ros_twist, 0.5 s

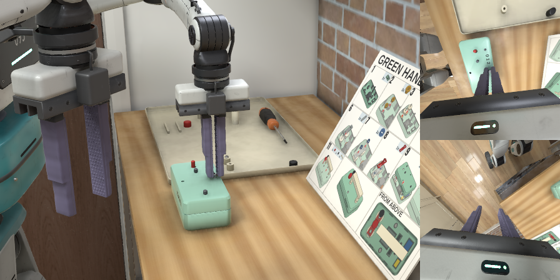R 323 -330 236, 0 0 -100, 52 85 0, 49. L 451 102 80, 0 0 -100, 97 25 0, 8. Base. Camera 529 -1030 574, -7 93 -36, 100 6 -3

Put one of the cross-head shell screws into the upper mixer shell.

right_twist: {linear: {x: 0.000, y: 0.000, z: 0.000}, angular: {x: 0.00, y: 0.00, z: 0.00}}
right_gripper: {position: 0.049}
left_twist: {linear: {x: 0.001, y: 0.000, z: -0.001}, angular: {x: 0.00, y: 0.00, z: 0.00}}
left_gripper: {position: 0.023}
cmd_vel: {linear: {x: 0.000, y: 0.000}, angular: {z: 0.000}}
